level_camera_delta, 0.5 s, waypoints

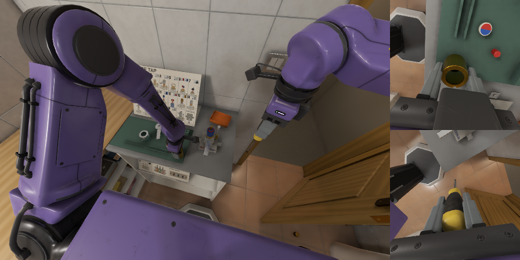R 194 296 215, 0 100 0, 55 0 83, 30. L -84 606 294, 0 100 0, 25 0 97, 45. Base. Head 14 54. Camera 653, 0 81 58, 100 0 0

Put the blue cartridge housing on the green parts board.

R500499499500500500490 L501480500500500500515 B500500500 E499500
